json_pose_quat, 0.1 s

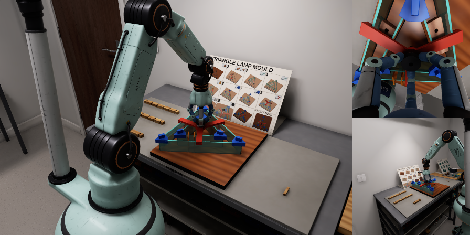R 443 6 121, 0 0 -100, 7 -100 0, 33, tips 0 -24 146, 22 13 146, -21 12 146. Base. Camera -403 -551 756, 66 54 -52, 61 -79 -5
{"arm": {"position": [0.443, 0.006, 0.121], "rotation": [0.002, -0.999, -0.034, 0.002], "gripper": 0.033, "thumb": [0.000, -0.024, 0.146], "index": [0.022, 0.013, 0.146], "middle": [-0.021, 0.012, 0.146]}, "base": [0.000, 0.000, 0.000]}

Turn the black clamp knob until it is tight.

{"arm": {"rotation": [-0.001, -0.979, 0.204, -0.001], "gripper": 0.019, "thumb": [0.000, -0.017, 0.143], "index": [0.011, 0.007, 0.142], "middle": [-0.012, 0.005, 0.141]}}
